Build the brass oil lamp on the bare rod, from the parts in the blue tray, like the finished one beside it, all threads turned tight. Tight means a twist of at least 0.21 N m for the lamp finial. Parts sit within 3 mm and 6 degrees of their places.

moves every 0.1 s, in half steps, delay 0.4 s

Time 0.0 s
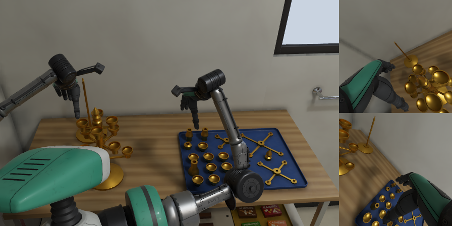C536 R520670477500600500468500595096t515488623i521606624m504606625r487607622l472604602e558691418 L422658477500600500533500405096t515512623i521394624m504394625r487393622l472396602e368646406

hold
Rm500498500
Ri498500500m500481499r500489501l500498501
Ri496500500m500456485r500458494l502476507
Ri495500500m502445462r502437467l506446496
Rm502460457r503450448l507440468
Ri498500500m502483470l505463455
Rr501497480l501490465
Rm500499494l500500486
Rm500500495r500501495l500501494
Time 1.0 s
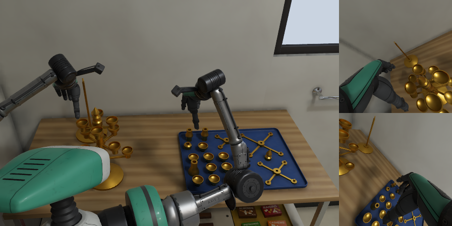C536 R520670477500600500468500595076t515488623i517605624m505552599r489549602l476561605e558691418 L422658477500600500533500405096t515512623i521394624m504394625r487393622l472396602e368646406

R501492498 L501492496e500504508
R502476494502500501500r500500498e502478492 L502476494502500501500e502506517
R502458492r500500499e504458485 L502456492e509500521
R502446492e507438475 L502444492e515492521
R501442496e508426471 L501442496e519482513
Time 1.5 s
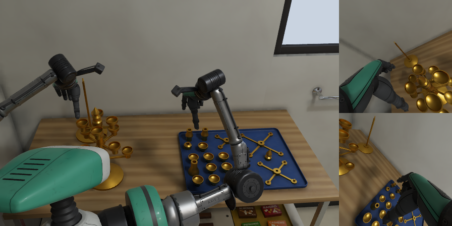C536 R520670477500600500468500595072t515488623i515605624m506543575r490540568l478539561e558691418 L422658476500600500533500405096t515512623i521394624m504394625r487393622l472396602e368646406

R500452500e507436475 L500454500e516480508
R498460501e506444479 L499462502e513480505
R497462503e507446481 L499464504e512478503
R497458503e506438477 L499460504e515478504
R499462504e506442479 L499464504e517484507
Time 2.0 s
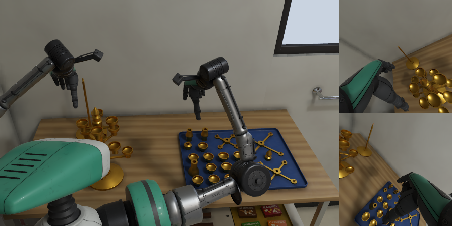C536 R521657475500600501468499595072t515488623i515606624m506543574r490540566l479539560e559678413 L423645475500600502533502405096t515512623i521394624m504394625r487393622l472396602e371644410

R499474504500500500500e504460491 L499478504498500499500e514494508
R498492506498500499500 L498496506e512510511
Le506514508
hold
hold
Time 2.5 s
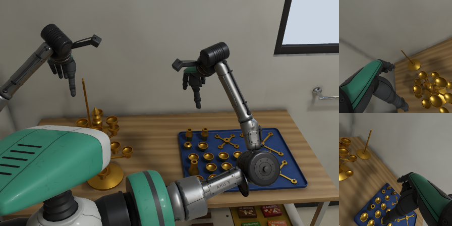C536 R521647476500600501468499595072t515488623i515606624m506543574r490540566l479539560e561662407 L422635476500600501533501405096t515512623i521394624m504394625r487393622l472396602e375639411

R501496496
Rt500503501i500498501 L500492494
Rt500508502i500492502 L494478490502496501500
R500498500t500511501i500488501 L485460486504492501500e494464482
Rt500512500i500489500 L476434475505486503500e491434463
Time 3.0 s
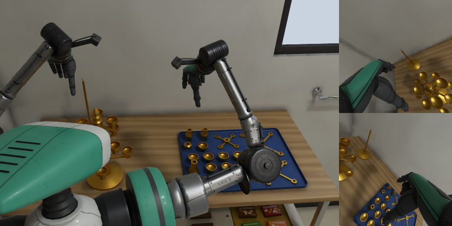C536 R520647477500600500468500595072t515488623i515606624m506543574r490540566l479539560e561660406 L422636477500600500533500405096t515512623i521394624m504394625r487393622l472396602e377640413

Rt500510500i500493499 L468414465507482504500e495416449
Rt500511500i500492500 L465402460507480504500e506414439
Rt500512500i500488500 L465402460507478504500e517418436
R500498500t500511500i500489500 L466402462507480504500e527426435
Rt500503500i500498500 L470408465507480504500e537436437
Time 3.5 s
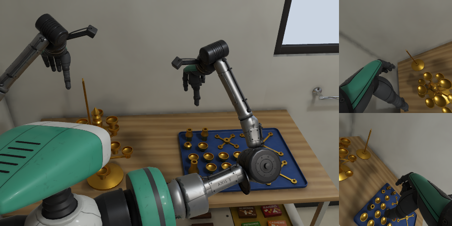C536 R520647477500600500468500595051t515501624i515591626m506543574r490540566l478539560e561660407 L418626473498600503539503408096t515512623i521394624m504394625r487393622l472396602e376633409

Rt501517497i501484497m500500498r500500498l500500498 L474428473507484504500e538454450
Rt500501500i500497500m500501500r499500500l501500500 L483448479505490503500e532472465
Rt500502500i500496500m500500501r500500501 L490474489e519488484
Rt499495501i499506501r500500501l500500501 L497490497502498501500e508494494
Le500498500
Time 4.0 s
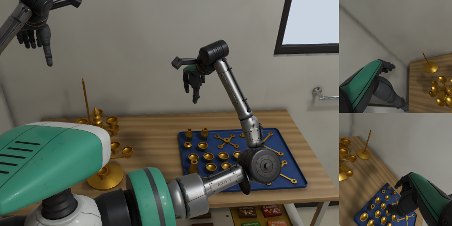C536 R520647477500600500468500595032t515515625i515579626m506543574r490540566l478539560e561660407 L410602463494599508555510417096t515512623i521394624m504394625r487393622l472396602e381613393

hold
hold
hold
hold
B501498505
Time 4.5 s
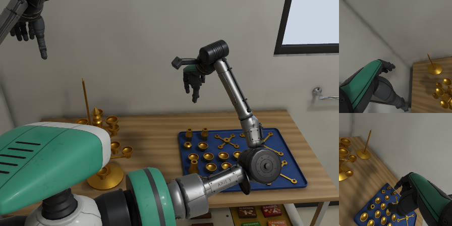C536 R520647477500600500468500595027t515518625i515576625m506543575r490540566l478539560e561660406 L408597462493599510558512419096t515512623i521394624m504394625r487393622l472396602e385609389

B506493518
B512487537
L500500506 B517481552
L499502510498500499500 B519478559
B518479558
B515483549
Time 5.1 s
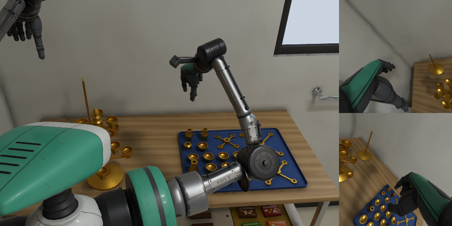C536 R517646480500600500465500594028t515517625i515577625m506543575r490540566l478539560e561660410 L405597461493599510560513421096t515512623i521394624m504394625r487393622l472396602e385609388

B510489532
hold
L500498494
hold
hold
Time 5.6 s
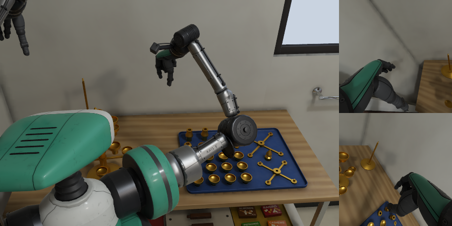C536 R497648505500600499448500585028t515517625i515577625m506543575r490540566l478539560e553659442 L391597465491599508574512434096t515512623i521394624m504394625r487393622l472396602e385609388

hold
hold
hold
hold
hold
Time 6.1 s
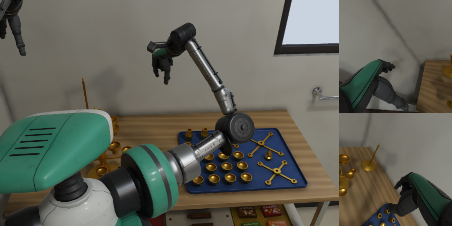C536 R496647505500600500447500585028t515517625i515577625m506543575r490540566l478539560e552659446 L390597464491599508575512435096t515512623i521394624m504394625r487393622l472396602e385609388

hold
R500502500501498498500
R502506501499498496500
R504508499497496495500e504494493
R506512500496494493500e504492491
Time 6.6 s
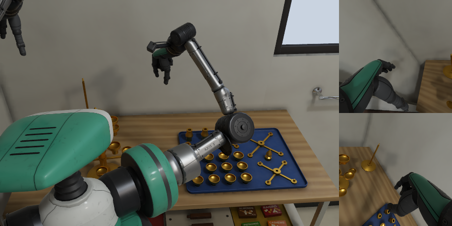C536 R496647505500600500447500585028t515517625i515577625m506543575r490540566l478539560e552660446 L390597464491599508575512435096t515512623i521394624m504394625r487393622l472396602e385609388

R511514499496492491500e504492491
R515520500494492490500e505492489
R519522499494490490500e508492484
R523528498493488488500e508492484 L500500500
R530530495491488487500e512494478
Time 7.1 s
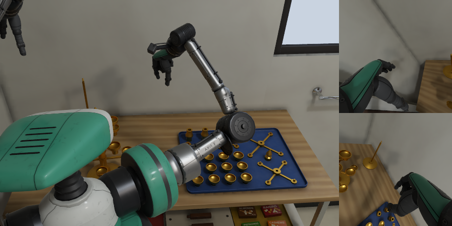C536 R497649505505600498444504583028t515517625i515577625m506543575r490540566l478539560e552659445 L390597464491599508575512435096t515512623i521394624m504394625r487393622l472396602e385609388

R535534495490488489500e512494476
R539538494488488491500e513498474
R545542493487488495500e513500473
R550548490486488496500e517508467
R553552487486488498500e517510467
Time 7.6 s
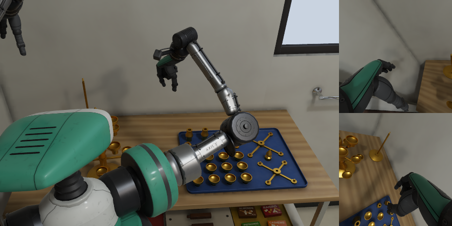C536 R503656504515599492438515577028t515517625i515577625m506543575r490540566l478539560e554657441 L390597464491599508575512435096t515512623i521394624m504394625r487393622l472396602e385609388

R552558483484488500500e514512469
R553562481482488504500e515518467
R551568478483488508500e515526467
R548570475484488512500e515530467
R540574473484488514500e512534468
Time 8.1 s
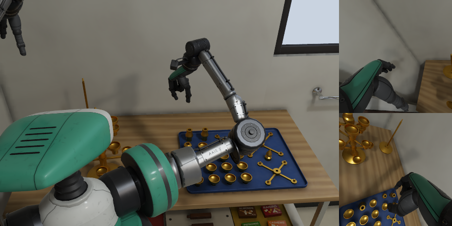C536 R516668501519597483430526567028t515517625i515577625m506543575r490540566l478539560e558657433 L390597464491599508575512435096t515512623i521394624m504394625r487393622l472396602e385609388

R534574472485488519500e510536470
R526574472486488521500e508540471
R518574472488488522500e507542475 Le498498499
R510572471488488522500e504544476
R503566472490488522500e502538484
